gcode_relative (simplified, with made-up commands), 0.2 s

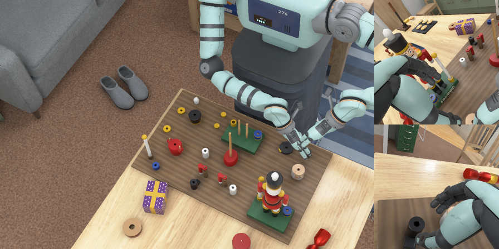R 338 238 79, -28 26 -93, 68 73 0, 42, tips 13 12 105, 20 67 105, 5 67 105. L 396 259 260, -9 -24 -97, -94 34 0, 60, tips 13 -3 105, 20 -75 106, 6 -76 105. Base. Camera 1242 452 1755, -41 -32 -85, -50 86 -9

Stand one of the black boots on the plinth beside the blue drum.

T1 G91 G1 X-5.0 Y5.5 Z-15.7 A0.0 B0.0 C1.2 S33.2
T2 G91 G1 X0.0 Y0.0 Z0.0 A0.0 B0.0 C0.0 S60.2
